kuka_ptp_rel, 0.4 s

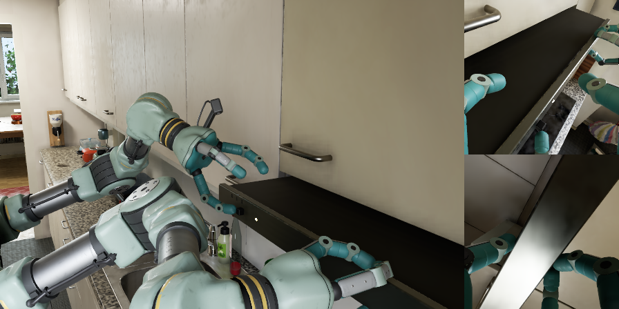R joints 121 13 82 96 88 142 30, 509 -601 1493, 100 0 -10, 10 0 100, 37, tips 0 -39 147, 8 18 141, -9 18 141. L joints 110 -14 -53 67 -134 80 -47, 506 -302 1534, 45 -78 -43, -53 -62 58, 90, tips 0 53 147, 45 -26 147, -46 -26 147. Torso joints 511. Camera 155 -923 1747, 46 86 -22, 88 -47 0

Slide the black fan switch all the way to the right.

R: PTP_REL {A1 1.69, A2 0.22, A3 0.01, A4 1.00, A5 -2.92, A6 1.05, A7 -2.44}
R: GRIP(95.1)
R: SET_thumb({thumb_x 0.0, thumb_y -42.0, thumb_z 6.9})
R: SET_index({index_x 43.0, index_y 27.0, index_z 8.6})
R: SET_middle({middle_x -42.8, middle_y 27.0, middle_z 9.1})
L: PTP_REL {A1 -0.02, A2 4.78, A3 -0.66, A4 12.72, A5 -1.79, A6 4.30, A7 7.15}
L: GRIP(95.4)
L: SET_thumb({thumb_x 0.0, thumb_y 1.6, thumb_z 0.0})
L: SET_index({index_x 1.9, index_y -0.9, index_z 0.0})
L: SET_middle({middle_x -4.6, middle_y -3.9, middle_z 0.2})
